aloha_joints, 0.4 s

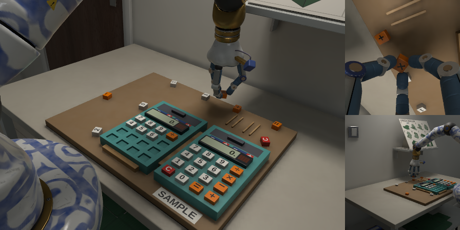R joints 2 49 4 76 -5 49 -125, 653 -2 882, 11 -1 -99, -62 78 -8, 20, tips 0 -18 146, 16 9 146, -16 9 146. Torso joints 533. Base. Camera 17 -328 1252, 66 51 -55, 64 -77 5
[0.042, 0.858, 0.073, 1.320, -0.090, 0.857, -2.182, 0.14, 0.000, -0.018, 0.146, 0.016, 0.009, 0.146, -0.016, 0.009, 0.146, 0.533, 0.000, 0.000, 0.000]

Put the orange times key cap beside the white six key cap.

[-0.096, 0.674, -0.129, 1.675, 0.099, 0.730, -1.567, 0.04, 0.000, -0.012, 0.144, 0.009, 0.005, 0.143, -0.008, 0.005, 0.143, 0.534, 0.000, 0.000, 0.000]
